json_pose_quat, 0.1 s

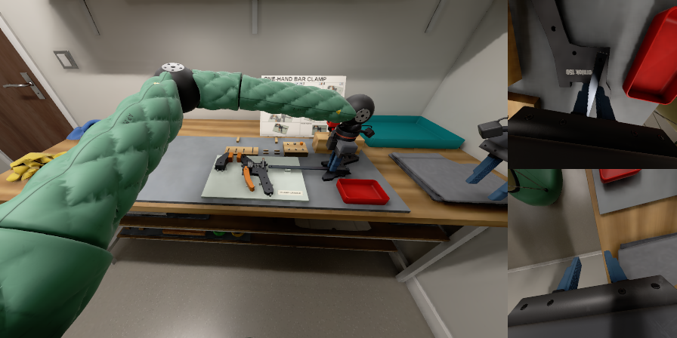R 453 -522 154, 0 0 -100, 100 0 0, 43. L 654 -263 49, 0 5 -100, -100 0 0, 15. Base. Head 3 38. Camera 145 -2 436, 78 5 -63, 5 -100 -1
{"right": {"position": [0.453, -0.522, 0.154], "rotation": [0.001, -0.707, -0.707, 0.001], "gripper": 0.043}, "left": {"position": [0.654, -0.263, 0.049], "rotation": [0.018, -0.706, 0.708, 0.015], "gripper": 0.015}, "base": [0.000, 0.000, 0.000], "head": [0.055, 0.672]}

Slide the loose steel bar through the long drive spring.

{"right": {"position": [0.453, -0.521, 0.154]}, "left": {"position": [0.653, -0.256, 0.050], "rotation": [0.020, -0.706, 0.707, 0.018], "gripper": 0.000}}
